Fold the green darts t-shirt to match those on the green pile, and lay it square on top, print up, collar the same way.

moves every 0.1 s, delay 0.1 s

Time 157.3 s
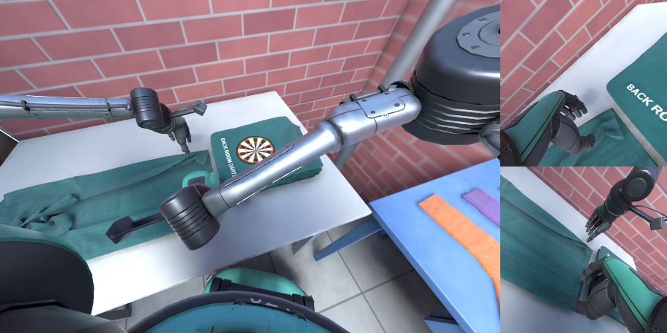C552 R466597296498600508470492595038t515520624i521573625m504573625r487574622l472576610e552521291 L446597350501600495525494403042t515482624i521425625m504424625r487424621l473422609e388515281 E510545

hold
hold
hold
hold
R501503500e501506500 L501503500
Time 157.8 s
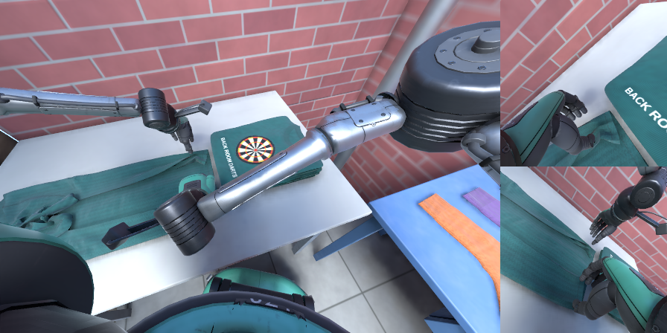C552 R465598296497600508469491595038t515520624i521573625m504573625r487574622l472576610e552522291 L447597350501600495526495403042t515482624i521425625m504424625r487424621l473422609e388514282 E510545

R501506499501500500500e502512501 L501507500500499500500
R501510499e502516501 L502511500500498500500
R501513499e502517501 L502513500e507498508
R501514500e502517500 L502513500500498500500e509495509
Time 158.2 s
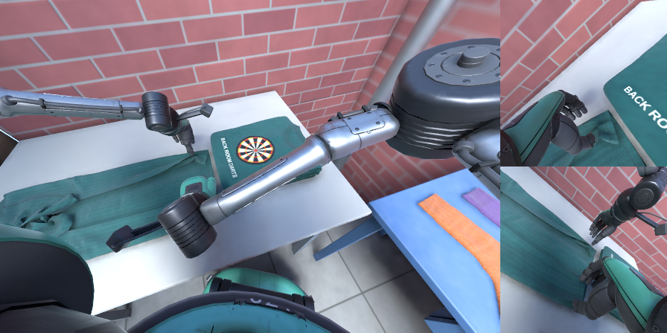C552 R465601295497600509469491595038t515520624i521573625m504573625r487574622l472576610e552527291 L447601350502600495527495404042t515482624i521425625m504424625r487424621l473422609e390514284 E510545

R501514499501500500500e502518500 L502514500e510495510
R502514498e502518499 L502514500500498500500e510497510
R501514498e502517499 L502513500500498500500e510497509
R501511499e502516499 L502511500e509496509
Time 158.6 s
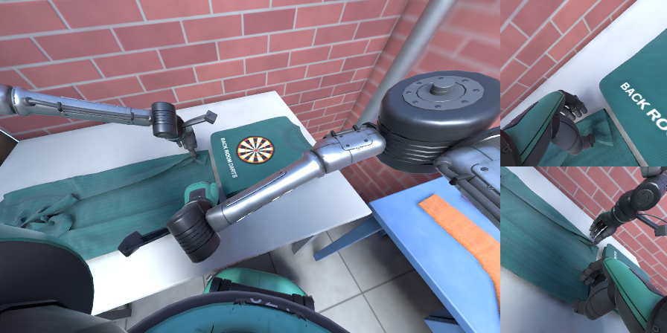C552 R466607295497599510469490595038t515520624i521573625m504573625r487574622l472576610e553535291 L448607351502600495529495405042t515482624i521425625m504424625r487424621l473422609e394513288 E510545

R501509499501500501500e502515499 L501509500500499500500e508497508
R501505500e502509499
L501501500
hold
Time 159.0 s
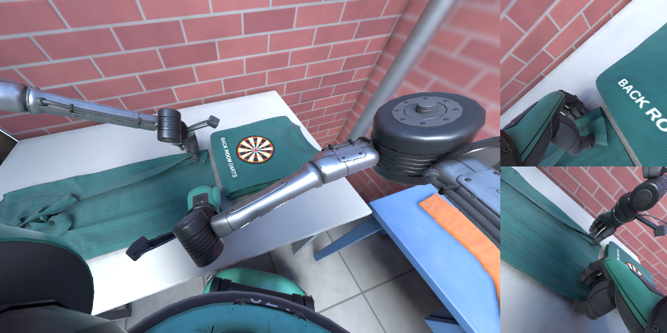C552 R466609295496599511469489595038t515520624i521573625m504573625r487574622l472576610e554538290 L448609351502600495531495405042t515482624i521425625m504424625r487424621l473422609e396511290 E510545

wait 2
R500500500 L500500500
R500501500 L500501500
R500502500 L500502500
R500502500 L500503500
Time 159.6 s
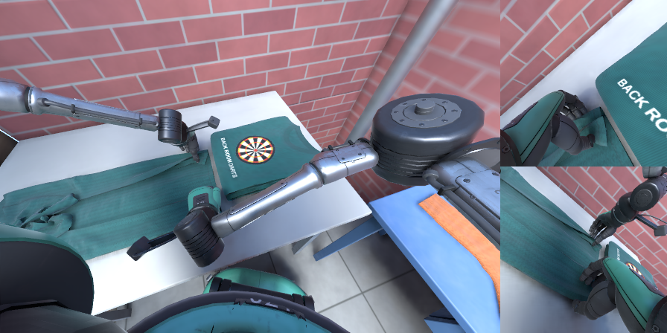C552 R466610295496599511469489594038t515520624i521573625m504573625r487574622l472576610e554538291 L449610351502600495531495405042t515482624i521425625m504424625r487424621l473422609e397512290 E510545

R500502500 L500503500
R500502500 L500503499
R500503500 L500502499
R500503500 L500502499
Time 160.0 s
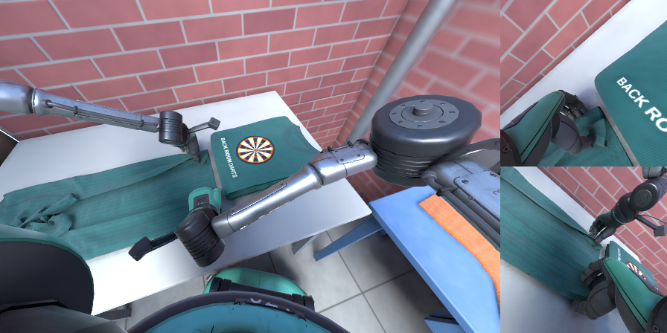C552 R466611295496599511469489594038t515520624i521573625m504573625r487574622l472576610e554539291 L449611351502600495530495405042t515482624i521425625m504424625r487424621l473422609e397512291 E510545

R500503500
L500502500
R500503500 Lt501500501
L500502500
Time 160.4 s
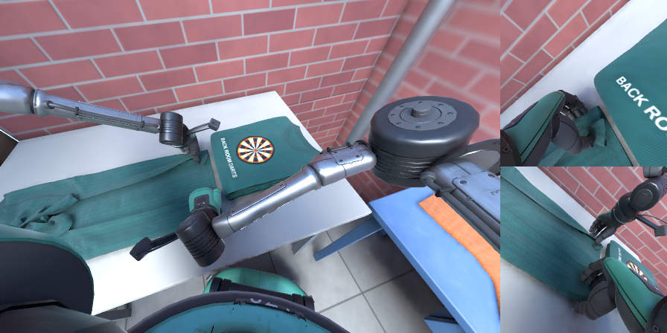C552 R465611295496599510469489594038t514521624i521573625m504573625r487574622l472576610e553539291 L449611351502600495530495405042t515482624i521425625m504424625r487424621l473422609e397512291 E510545

R500502500t501500500 Lm500500501
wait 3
Rt501499501
R500502501500501499500
Rt501502500i500498500r500497500l500497500 L500503500500499500500t501498500m500501500r500503500l500503500
Rt501512498i500493499m500497500r500494500l500493500 L500503499t501488498i500505500m500503499r500506500l500506500
R499502501500500500500t502524493i500487497m500493498r500494500 L500502498t502476494i500511498m500507498
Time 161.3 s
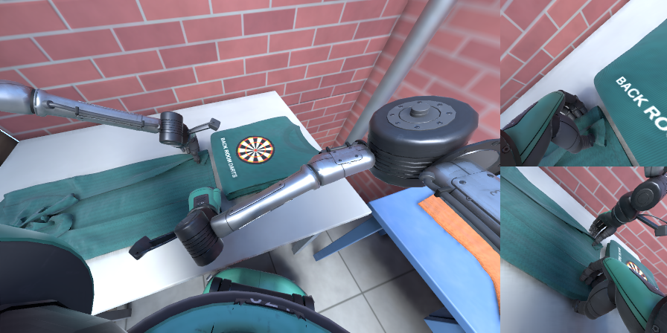C552 R466611295497599510470490595037t515521624i521572625m504573625r487572622l472574610e553539291 L449611351502600495531495405041t515481625i521425625m504425625r487426621l472424609e397512291 E510545

R499501502t504535487i500481495m500489497r500495500l500495499 Lt504463486i499519495m500511497
R499500502t503529487i499483494m500489497r500496500l500496499 L500501499t505463483i499520494m500512497r500504500l500503500
R500501502t502515494i499488496r500496500l500496500 L500501499t503477490m500510498r500505500l500505500
R500502501t501509497i499489497m500495499r500496500l500496500 L501501498t502486494i500513497r500505500l500506500
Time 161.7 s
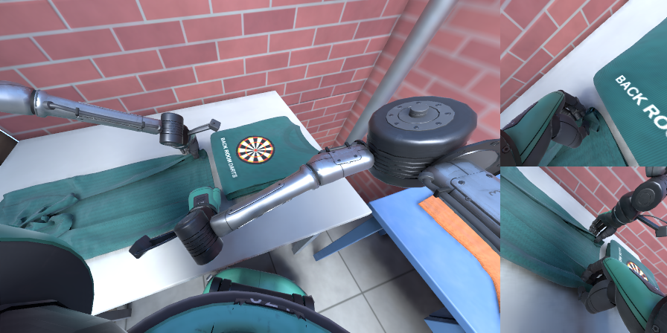C552 R465612296497599510470490595003t516546618i520562624m504564623r487565622l472567609e553539290 L449612350502600495531495405005t516456618i520436623m504435623r487432621l472429609e397512291 E510545

R500502501t501506499i500490498m500496500r500496500l500496500 Lt502489496i500512497m501506499r500505500l500506500
R499501501t501505499m500495500r500496500l500496500 L501502499t501492498i500511498r500505500l500505500
R499502502t501504499i500491498r500496500 L500502499t501495499i500509498m500505500r500504500
Rt501507498i500490497m501495499r500496499l500497500 L500503498t501492497i500510497m500505499r500504500l500502500
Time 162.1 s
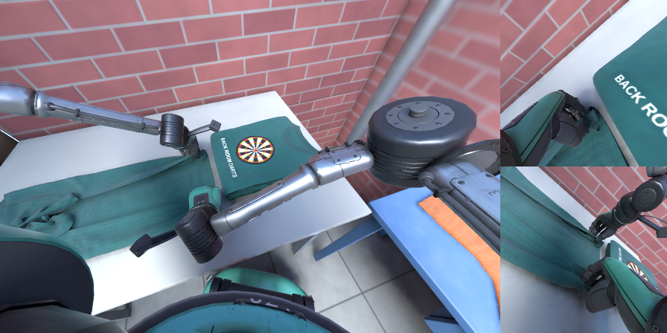C552 R465612297497599510470489595003t516544620i520561624m504562624r487561622l472562609e553539291 L449612350502600495531495405005t516456620i521436625m504437624r487437622l472437609e397512291 E510545

R500502502t501506498i500491498 L500503497t501492497i500510497m500505499l500502500
R500502502t501513494i500487496m500495498 Lt502485494i500514496m500507498
R499502502t502518492i499485495m500493498r500498500l501499500 L500502498t503477488i499519493m500509496
R499502502t503527485i499480491m500490496 L500502498t504472484i499522491m501511495r500502500l500501500
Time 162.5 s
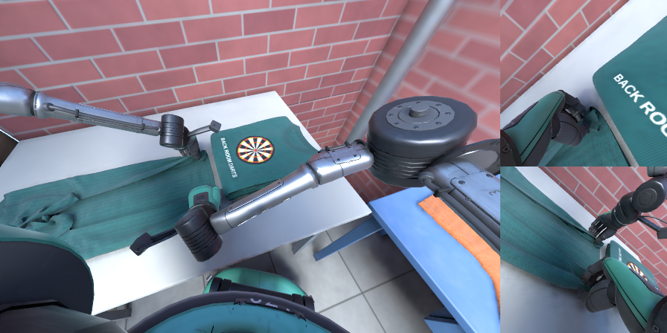C552 R465612297497599510470489595002t517543620i521560625m504561624r487558621l472559609e553539291 L449612349502600495531495405004t517456620i521437625m504438625r487440622l472439609e397512291 E510545

R499502502t504529483i499478490m501490496r500498500l500499500 L501503498t504471482i499523490m501512495r500503500l500501500
R500502503t504530482i499477490m501489495r501497500l500498500 L501503498i499524490l500502500
Rt504530482i499476490 L501503497t504471482
R500502502m500488495l500498500 Lm500513495r500503499
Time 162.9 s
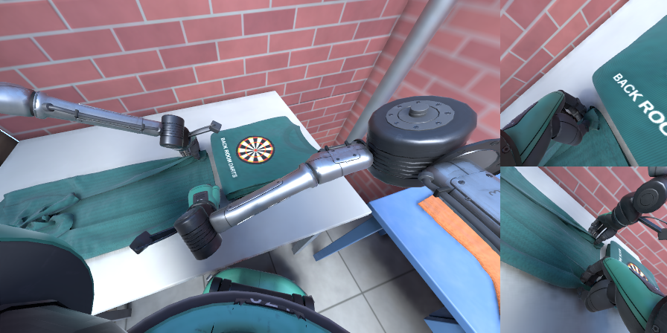C552 R465612298497599510470489595001t518544620i523560625m504560624r487556622l472558609e553539291 L449612348502600495531495405003t517455620i522437625m504438625r487441623l472441609e397513291 E510545

R499502502t504531481i498475489r500498499 L500502498t504471482i498525490
Ri503474489m500488495r500498500l500499500 L500502498l500501500
Rm501488495l500499500 Lt503470482m501513495r501503499
R500502501t505532481i501473488r500498500l500499500 Lm501514495l500501500
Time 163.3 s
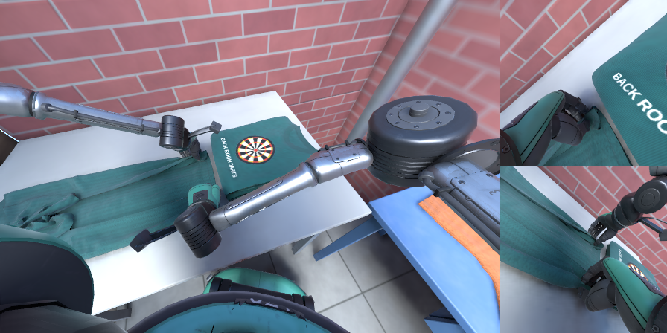C552 R464611298497599510470489595000t516545621i518561626m503558624r488554622l472556609e553539291 L450612348502600495531495405002t519456620i527438625m504439625r487442622l472442609e397512291 E510545

Rl500499500 L500503499t502469481m501514494r500503499l500501500
Rt505532480m501488495l500499500 Lt502468481i493524490
Rt505532480i501472488l500499500 Lr500503500
Rm501487494r500498500 Ll500501500
Li492524489m500515493r500503499
Rt505533479l500499500 Lt502467480m500515494
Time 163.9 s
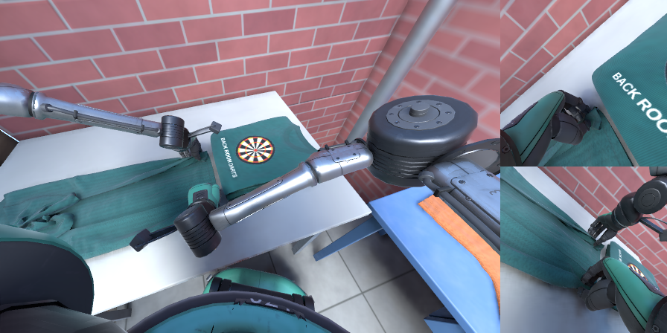C552 R464611298497599510470489595000t516545621i519561626m504558625r487553622l472554609e553539291 L450612348502600496531495405002t519456621i528438626m504439625r487443623l472443609e397512291 E510545

Ri501472487 Li494526489
Li500527488l501501500
Li499528488r501502500
Lr501503500
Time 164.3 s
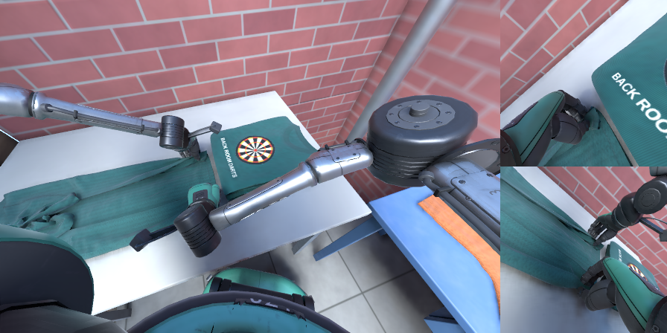C552 R464611299497599510470489595000t516545621i520561626m504558625r487553622l472553609e553539291 L450611348502600496531495405001t517455621i522437626m503440626r487444622l472444609e397512291 E510545

Ll500501500
Lt504467479m501515493
R500501500 L500502500
R500499500e502505499 L499500500
R499497501e504509499 L499497499
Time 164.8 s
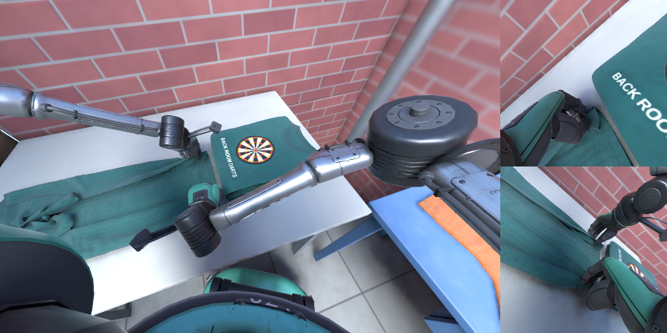C552 R464611298497599510470489595000t517545621i520561626m504558625r487553622l472553609e553539291 L450611348502600495531495405001t518456621i524438626m502441626r487445622l473445609e396512291 E510545

R499495500e504509498 L499495499500500501500t503466479
R499493500m501487494e504507499 L499493500
R500492500e504506498 L499491500
R499492501e504508499 L499492500501500500500i495528488l500501500
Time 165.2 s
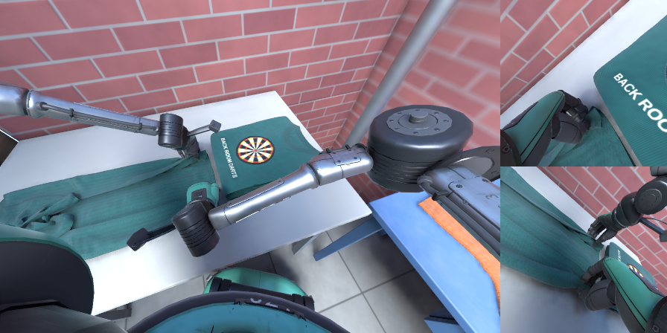C552 R464609298497599510470490595000t517545621i520560626m505558625r487553622l472553609e555543290 L449609347501600495531495405001t518455621i524438626m502441626r488446622l473445609e396511289 E510545

R499490501e504506499 L499491500
R499491500e503507499 L499491500r500502499
R499489501e503505498 L499489501t504466478i497529487m503515493
R499489501e503506498 L499488501
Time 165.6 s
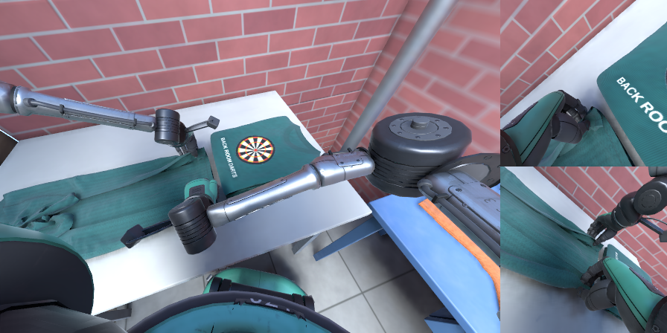C552 R464605298497599510470490595000t517545621i520560626m505558625r487553622l472553609e556545289 L449606347501600496531496405001t517455621i522438627m502441626r487447622l472446609e394510287 E510545

R500488502e503505499 L499487502501501501500
R500488502e503503500 L499487502
R500486503500499500500r500499499e503498501 L500486503t504465478
R500485504 L500485503501500500500
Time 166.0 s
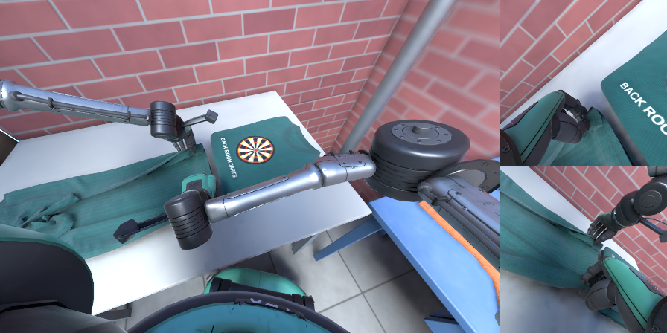C552 R463600299497599510470490595000t517545621i520560626m505558625r487553622l472553609e557546289 L448601348500600497530497405001t517455621i521438627m505441626r487447622l473446609e393508285 E510545

R501484504500500500500e501488502 L501484504
R501482505500501500500e500485503 L501483505502501501500r500501500
R501481506500501500500e501486502 L502481506502502501500l500501500
R502481507500501500500 L502481506502502501500
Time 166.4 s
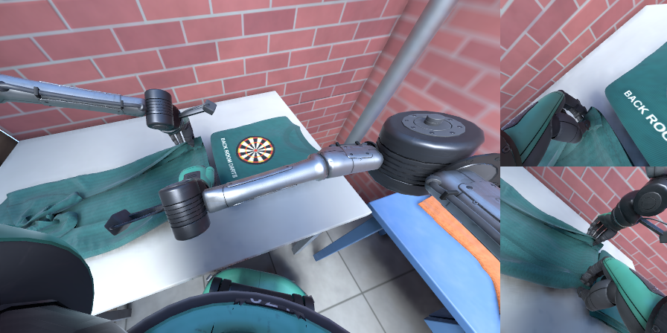C552 R464594301497599510470490595000t517545621i520560626m505558625r487552622l472553609e557541290 L448594350499600499530500404001t517455622i521437627m505441626r487448622l472446609e392507284 E510545

R503479508 L502479508502502500500r500501500
R503479507501501500500 L502479508502502500500
R503478508501502500500 L503478508502502500500
R504478508 L504477508502502501500
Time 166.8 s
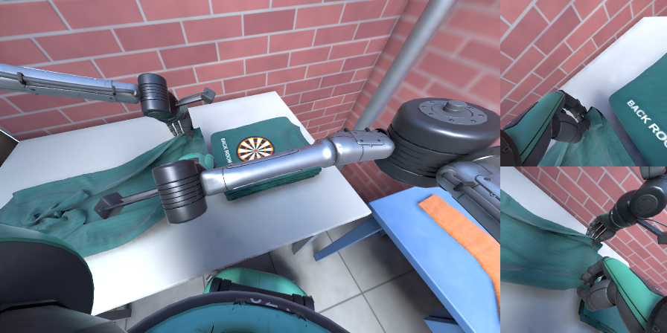C552 R465586304497599511471489595000t517545621i520560626m505558625r487552622l472553609e559537291 L449586353499600502527502404001t517455622i521437627m505441626r487448622l472447609e392504282 E510545

R504477508 L504477508502502501500
R505476508501501501500 L504476508502503501500
R505475508 L504476508502502501500
R505476507501501500500 L505476507502502501500
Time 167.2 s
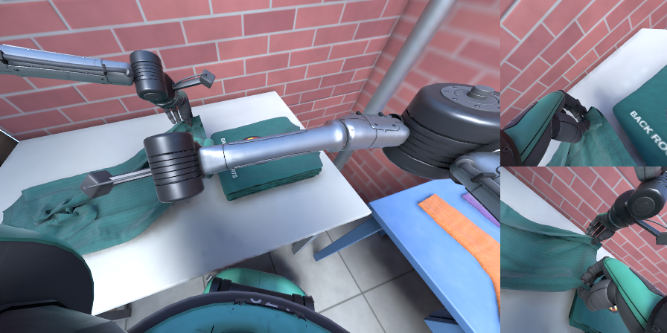C552 R466577308497599512473488595000t517545621i520560626m505558625r487552622l472553609e561533291 L451577357498600505523505403001t518455622i521437627m505441626r487448622l472447609e393501281 E510545

R505476507501501500500 L506476507502502500500
R506476507501501500500e504493500 L506475507502502500500
R506475506501501500500 L506476507502502500500
R507476506501501500500 L506476506502502501500
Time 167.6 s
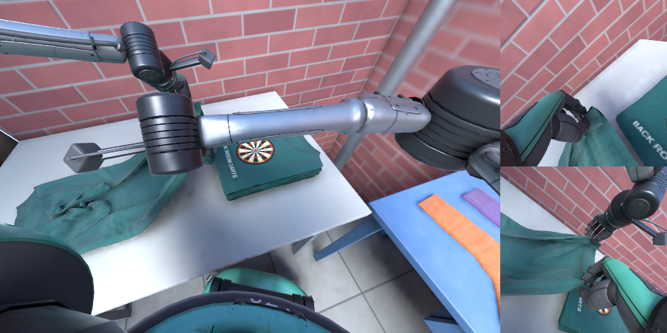C552 R468567311497599513474487596000t517545621i520560626m505558625r487552622l472553609e563529291 L453567360498600507521508403001t518455622i521437627m505441626r487448622l472447609e394498281 E510545

R507477506501502501500 L507477505502502501500
R507478505r500499500 L507477505503502500500
R507478504501501500500 L508478505502502500500
R508479504 L508479505502502500500
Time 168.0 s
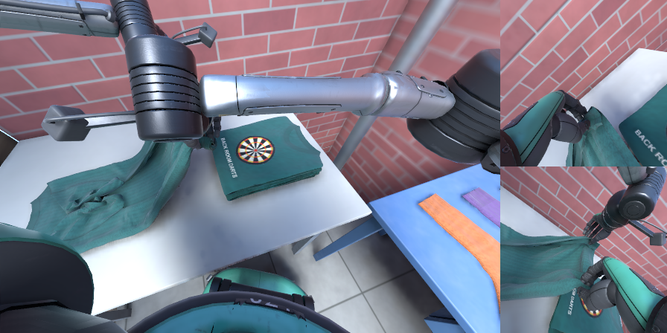C552 R471558313496599514476485596000t517545621i520560626m505558625r487552622l472553609e565525290 L456558362498599511518511402001t518455622i521437627m505441626r487448622l472447609e395495280 E510545

R509480504501501500500 L509480504
R509481504 L508481504502501501500
R509481504 L509481503
R508482504 L508483503501501500500
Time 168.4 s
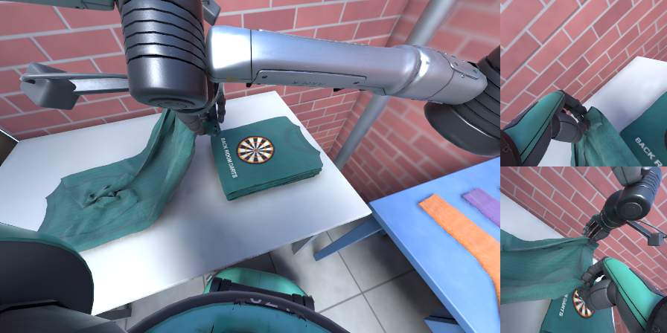C552 R474550315497599515476484596000t517545621i520560626m505558625r487552622l472553609e567521290 L459550364497599513516513402001t518455622i521437627m505441626r487448622l472447609e398492280 E510545

R508483503 L508484503501501500500
R508485503e505499499 L509485503
R509485503501501500500e507495498 L509485503502501500500
R509487502e508486496 L508486503
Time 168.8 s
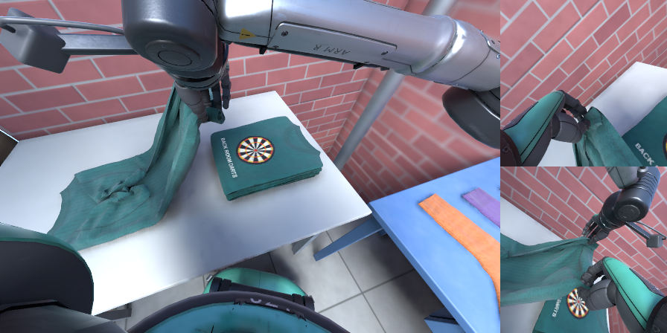C552 R478544316497599515476484596000t517545621i520560626m505558625r487552622l472553609e570520289 L462544365497599514515514402001t518455622i521437627m505441626r487448622l472447609e401489281 E510545

R507486502e510482495 L507486502
R506488502e508487496 L507487501501500500500
R506489502 L507489502
R507489502 L506490502501501501500
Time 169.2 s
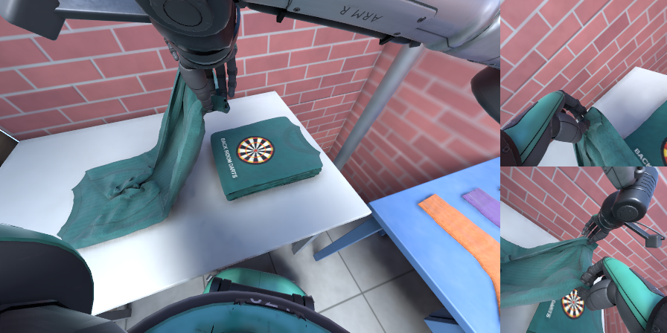C552 R481539317497599516477483596000t517545621i520560626m505558625r487552622l472553609e573514287 L465539366498599516514516402001t518455622i521437627m505441626r487448622l472447609e403487281 E510545

R506489502 L506490502
R504493501 L504492501
R502497499
hold
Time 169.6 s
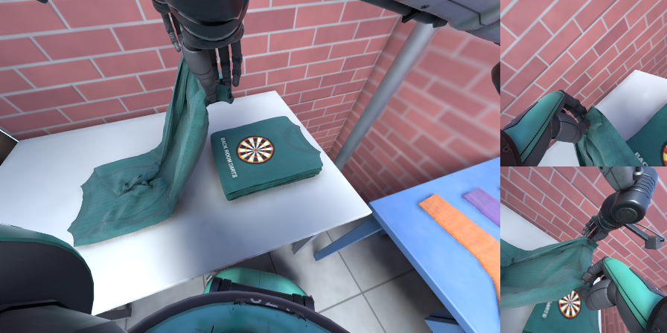C552 R483536318497599516477484596000t517545621i520560626m505558625r487552622l472553609e574513287 L467536367497599516513517402001t518455622i521437627m505441626r487448622l472447609e404486282 E510545

R500499500
hold
hold
hold
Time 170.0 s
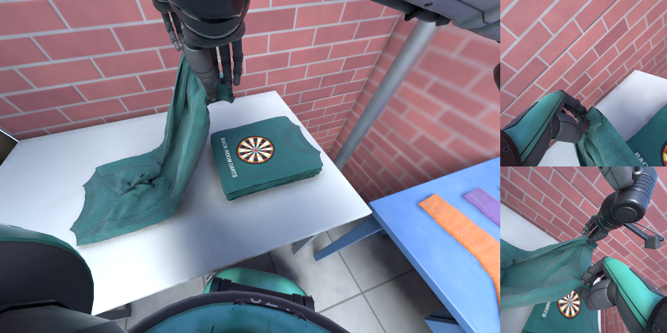C552 R483535318497599516477484596000t517545621i520560626m505558625r487552622l472553609e574513287 L467536367497599516513517402001t518455622i521437627m505441626r487448622l472447609e404486281 E510545

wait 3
R499500499 L499499499
R496500499 L496499498500499500500 B501499497
R493500498501499501500 L491499497 B501498494
R490499497501498501500 L486500497500498500500 B502496490
R487500496500497500500 L482500496500497500500 B502495488
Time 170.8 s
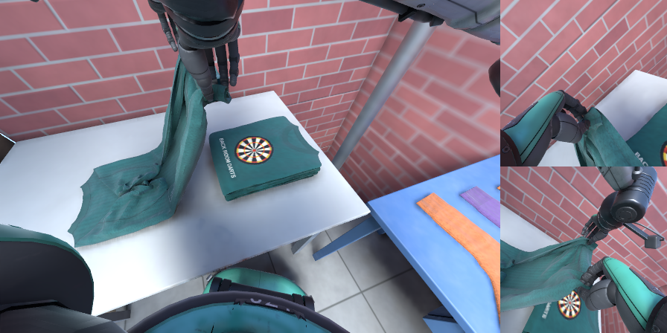C552 R480536317496598517476483596000t517545621i520560626m505558625r487552622l472553609e572513287 L464536366497599516515517402001t517455622i521437627m505441626r487448622l472447609e402487280 E510545

R483499495500497500500 L478499494500497500500 B504494485
R481500495500497500500 L475499492500497500500 B504493483
R478499494500496500500 L471499491500496500500e480513488 B504492480
R476500493500496500500 L469500490500495500500e478516487 B504491478
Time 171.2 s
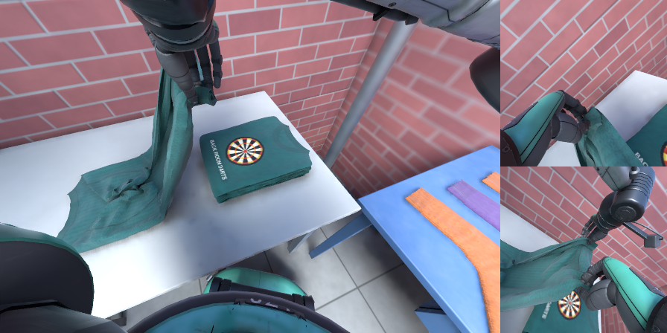C552 R473536315496599517472483594000t517545621i520560626m505558625r487552622l472553609e566512288 L454536363497599516519517403001t517455622i521437627m505441626r487448622l472447609e395491275 E510545

R475499491500495501500 L467499489500495501500 B505491477
R474499491500495501500 L466499487500495501500 B505490476
R474499491500495500500 L466500487500495501500 B505490475
R473499490500495500500e476500501 L465500487500495500500 B505490475
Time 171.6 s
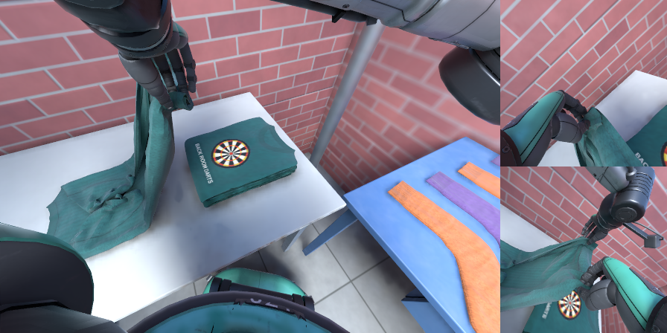C552 R462536312494599516465483592000t517545621i520560626m505558625r487552622l472553609e558511289 L440536359495599516526517405001t517455622i521437627m505441626r487448622l472447609e386498269 E510545

R474499489500495500500 L466499486500495500500 B505491476
R475500490500495500500 L467500486499495500500 B505491477
R476499490500496500500 L469500486500495500500 B505491477
R478499490500496501500 L472500487500496501500 B505492479
